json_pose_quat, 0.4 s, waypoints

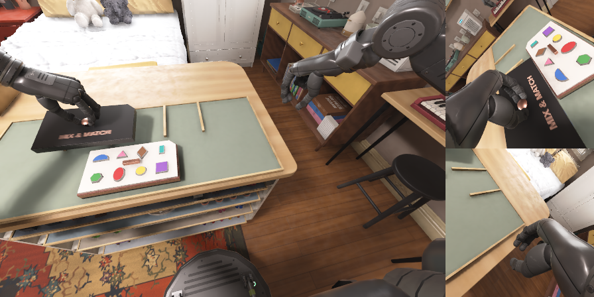R 469 -290 142, 0 0 -100, 90 43 0, 22, tips 15 28 124, 23 65 126, 6 64 126, -10 40 66, -22 39 59. L 549 258 92, 7 0 -100, 0 100 0, 16, tips 15 -31 124, 24 -62 125, 6 -62 125, -10 -40 59, -21 -40 53. Base. Camera 154 -18 415, 58 -16 -80, -22 -98 4
{"right": {"position": [0.469, -0.290, 0.142], "rotation": [0.001, -0.536, -0.844, -0.002], "gripper": 0.022, "thumb": [0.015, 0.028, 0.124], "index": [0.023, 0.065, 0.126], "middle": [0.006, 0.064, 0.126], "ring": [-0.010, 0.040, 0.066], "little": [-0.022, 0.039, 0.059]}, "left": {"position": [0.549, 0.258, 0.092], "rotation": [0.037, -0.002, 0.999, 0.000], "gripper": 0.016, "thumb": [0.015, -0.031, 0.124], "index": [0.024, -0.062, 0.125], "middle": [0.006, -0.062, 0.125], "ring": [-0.010, -0.040, 0.059], "little": [-0.021, -0.040, 0.053]}, "base": [0.000, 0.000, 0.000]}

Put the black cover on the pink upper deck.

{"right": {"middle": [0.006, 0.065, 0.126], "ring": [-0.010, 0.040, 0.065], "little": [-0.021, 0.039, 0.059]}, "left": {"position": [0.468, 0.186, 0.100], "rotation": [0.014, -0.002, 1.000, 0.001], "gripper": 0.001, "thumb": [0.018, -0.059, 0.113], "index": [0.022, -0.047, 0.119], "middle": [0.005, -0.049, 0.119], "ring": [-0.011, -0.042, 0.057], "little": [-0.022, -0.042, 0.051]}}
